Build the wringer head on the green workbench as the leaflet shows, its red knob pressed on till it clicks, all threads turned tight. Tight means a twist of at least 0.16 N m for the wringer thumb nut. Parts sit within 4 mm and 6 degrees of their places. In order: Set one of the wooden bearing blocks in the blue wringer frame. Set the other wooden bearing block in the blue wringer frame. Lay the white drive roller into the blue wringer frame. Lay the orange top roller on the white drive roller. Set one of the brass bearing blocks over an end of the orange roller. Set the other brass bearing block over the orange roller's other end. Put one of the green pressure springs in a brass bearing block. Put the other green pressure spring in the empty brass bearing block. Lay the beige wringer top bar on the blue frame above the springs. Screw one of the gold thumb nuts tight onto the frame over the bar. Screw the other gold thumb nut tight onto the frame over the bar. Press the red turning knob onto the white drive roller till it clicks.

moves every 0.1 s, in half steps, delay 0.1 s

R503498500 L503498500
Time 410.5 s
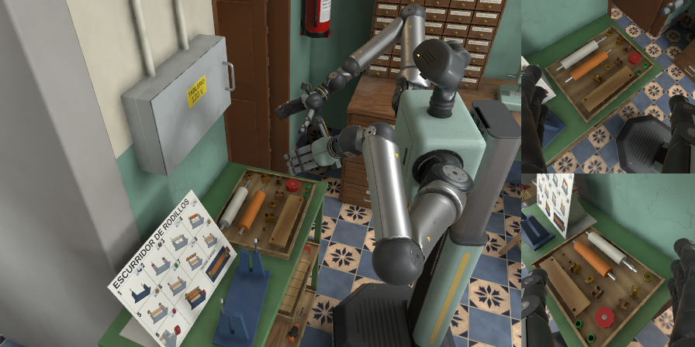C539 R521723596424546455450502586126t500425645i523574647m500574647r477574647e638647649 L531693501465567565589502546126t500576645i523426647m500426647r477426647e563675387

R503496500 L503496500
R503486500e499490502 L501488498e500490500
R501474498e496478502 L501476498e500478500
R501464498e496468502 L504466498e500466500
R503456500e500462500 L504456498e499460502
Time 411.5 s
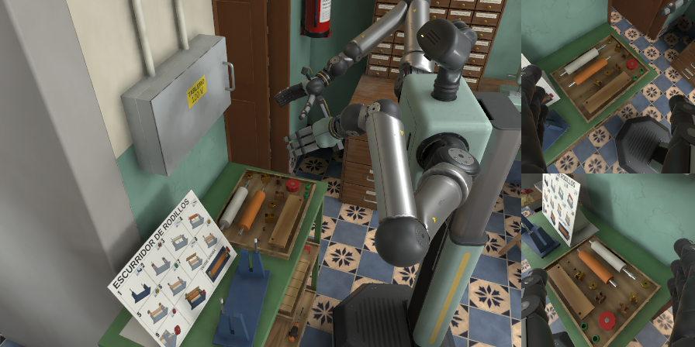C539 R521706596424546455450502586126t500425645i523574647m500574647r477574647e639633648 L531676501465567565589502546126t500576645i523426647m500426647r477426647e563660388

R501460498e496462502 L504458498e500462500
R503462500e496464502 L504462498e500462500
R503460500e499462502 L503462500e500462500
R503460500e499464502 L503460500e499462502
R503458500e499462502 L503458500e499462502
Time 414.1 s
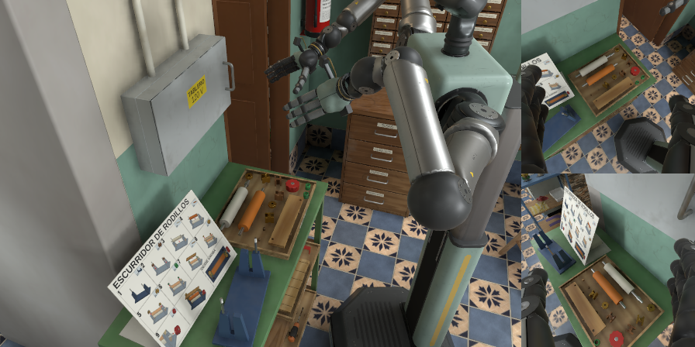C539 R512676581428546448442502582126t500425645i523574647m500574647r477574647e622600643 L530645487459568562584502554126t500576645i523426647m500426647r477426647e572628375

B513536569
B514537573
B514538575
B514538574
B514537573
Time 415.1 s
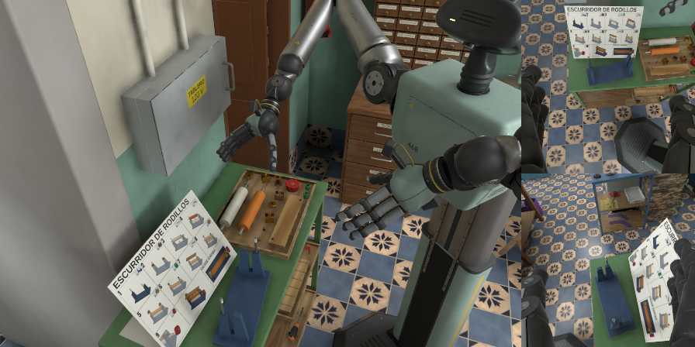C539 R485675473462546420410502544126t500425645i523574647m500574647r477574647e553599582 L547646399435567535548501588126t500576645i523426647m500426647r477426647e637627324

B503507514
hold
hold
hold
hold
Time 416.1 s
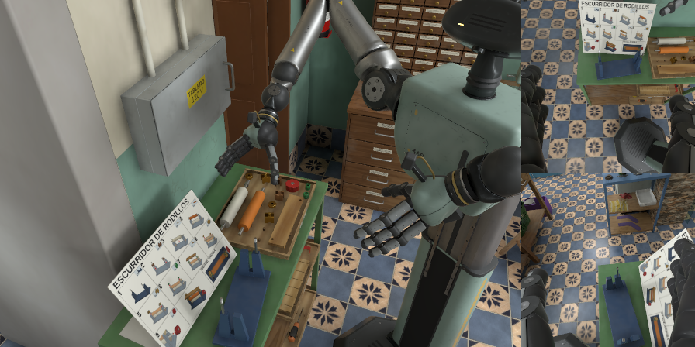C539 R486675462466546418408502539126t500425645i523574647m500574647r477574647e547600574 L551646391433567531543501590126t500576645i523426647m500426647r477426647e645627320

hold
Ri500502499r500502499
Ri500510496r500510496
Ri500517491r500517491
Ri500515492r500515492
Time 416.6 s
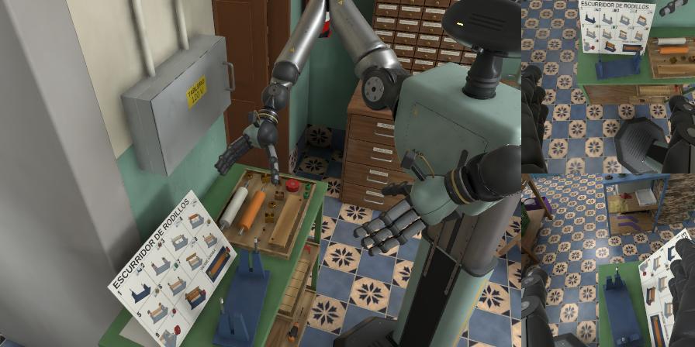C539 R485675462466546418408502539126t500425645i523577646m500574647r477577646e547600574 L551645392433567531543502590126t500576645i523426647m500426647r477426647e645627320

Ri500516490r500516490
Ri500515489r500515489
hold
hold
Ri500503497r500503497
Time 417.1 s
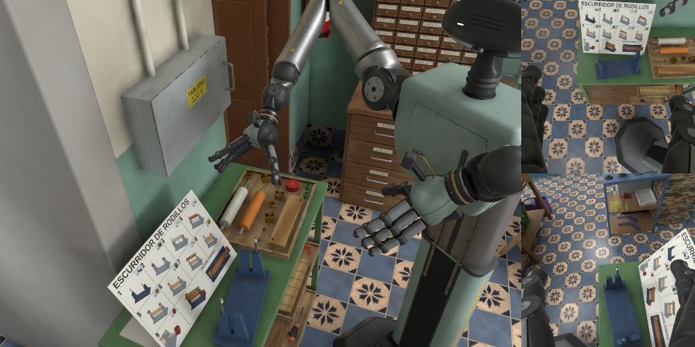C539 R485675462466546418408502539126t500424645i523600632m500574647r477600632e547600574 L551645392433567531543502590126t500576645i523426647m500426647r477426647e645627320

R502498501499504494500t500504500m500497500
R502498501500510483500t500507500m500493500
R500504503502520470500t500510500m500491500
R498512506505530459500t500510500m500490500
R495520511506538453500t500509500m500490500
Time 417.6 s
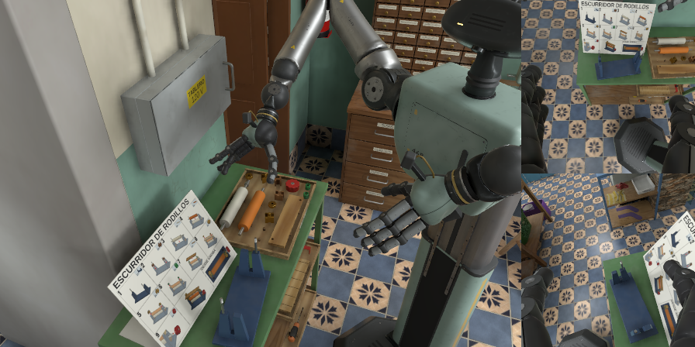C539 R485677463466552422414517549115t500433645i523600632m500565647r477600632e547598573 L551645392433567531543502590126t500576645i523426647m500426647r477426647e645627320

R492528514509544453500t500508500m500489500
R493536517511548454500t500506499m500489499
R493540520511550456500t500506499m500489499e472466453
R494542523509554460500t500506500m500489500e468466448
R494546525510556465500t500507500m500489500e465470446
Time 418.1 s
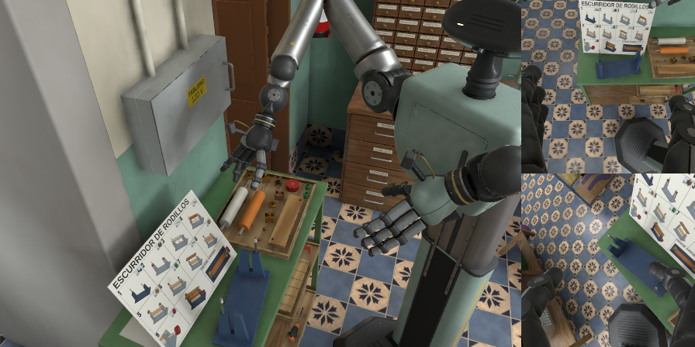C539 R482686468463573443457541580088t500443645i523600632m500549646r477600632e542591565 L551645392433567531543502590126t500576645i523426647m500426647r477426647e645627320

R496548529508558469500t500508500m500489500e463476445
R497552532505560472500t500509500m500489500e457498457
R497552535503562478500t500509499m500495500e452514471
R498556540502564480500t500509499m500495500e452512464
R499558543500566483500t500509500m500496500
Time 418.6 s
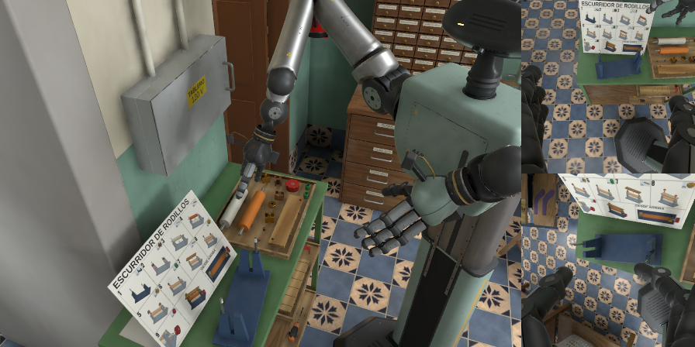C539 R481701476460586468518541589064t500454645i523600632m500535646r477600632e532588553 L551645391433567531543502590126t500576645i523426647m500426647r477426647e645627320

R500558544496566488500t500509500m500496500
R505558545494566491500t500510500e456540486
R506560551491568491500t500507499i500502498m500488498r500502498e458550497
R507560556489568495500t500501500i500503497m500499500r500503497
R508560557487566498500t500501500
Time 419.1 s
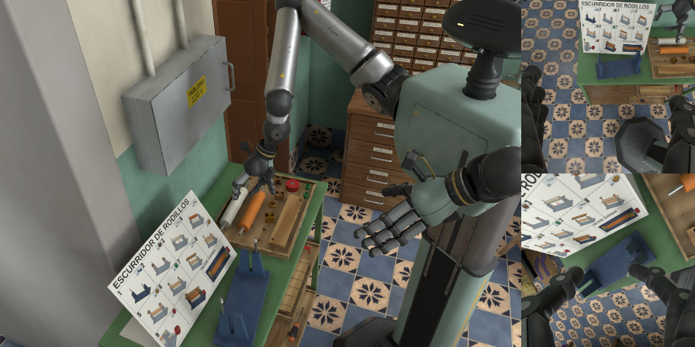C539 R481718490457590490571540558043t500465644i523599632m500527646r477599632e520596547 L551645391433567531543502590126t500576645i523426647m500426647r477426647e645627320

R513562561484566498500t500502501m500505501
R514562564483564500500
R516560568480564501500t500502500
R518560572478564499500
R520558575478562499500e518554554
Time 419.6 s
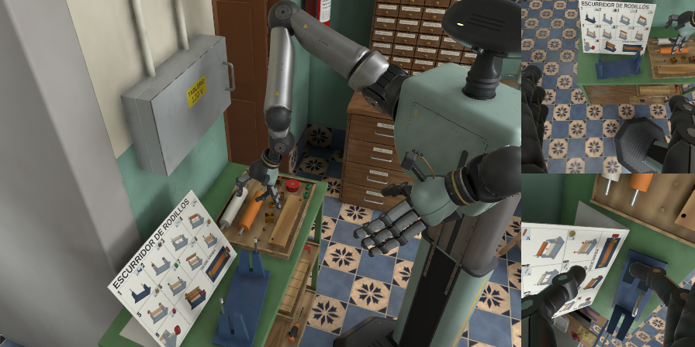C539 R484736507456590502590544499046t500467645i523599632m500531647r477599632e516609553 L551645391433567531543502590126t500576645i523426647m500426647r477426647e645627320

R523556578476562500500e528544554
R527556580474562499500e531530546
R530556585475562497500e526516533
R532556586473562496500e518508520
R535554589472562495500
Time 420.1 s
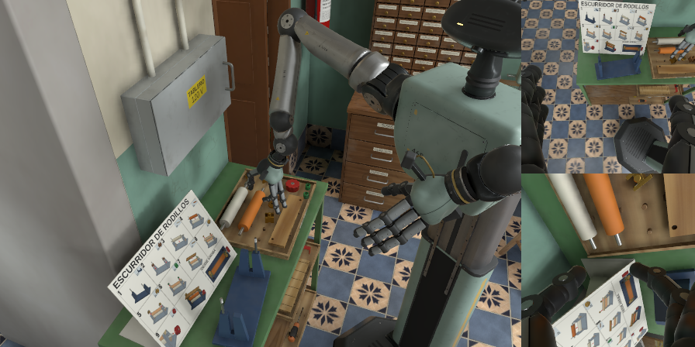C539 R491752529461592506572535440045t500468645i523599632m500531647r477599632e523619566 L551645392433567531543502590126t500576645i523426647m500426647r477426647e645627320

R538552591473560493500
R540550592473560493500
R542548593473560493500
R545548596474560491500
R545548588474558491500
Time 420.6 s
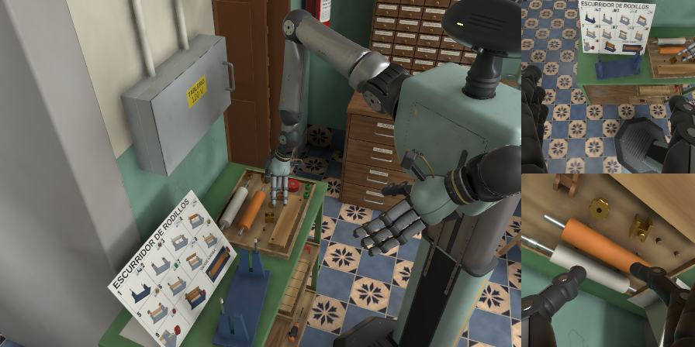C539 R502767555469595502526510404045t500468645i523599632m500531647r477599632e526622571 L551645392433567531543502590126t500576645i523426647m500426647r477426647e645627320

R540544578479558492500
R532538559485550494500
R519530536491538496500
R508518516497524498500
R502506504500510500500
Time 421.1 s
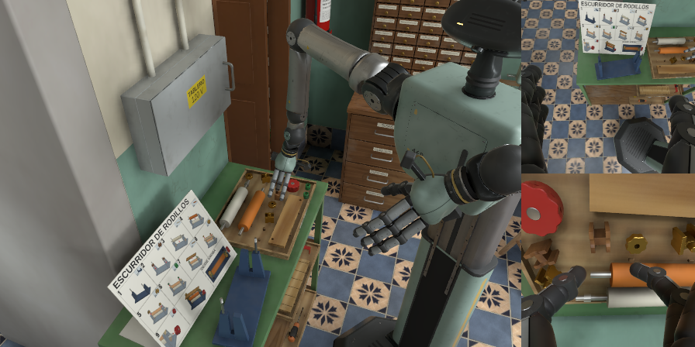C539 R510778571475597499481494402045t500468645i523599632m500531647r477599632e529630575 L550645392433567531543502590126t500576645i523426647m500426647r477426647e645627320

R503500500
hold
hold
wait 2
R503496500
hold
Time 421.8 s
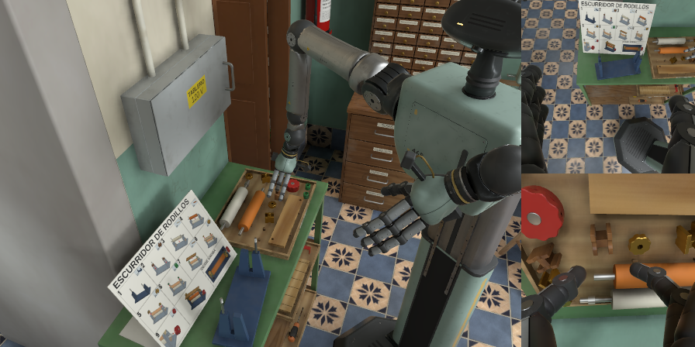C539 R510778571475597500479495402045t500468645i523599632m500531647r477599632e530632576 L550645392433567531543502590126t500576645i523426647m500426647r477426647e645627320

hold
hold
R506522502
R509544504t500502500m500498500
R509552504t500505500m500495500
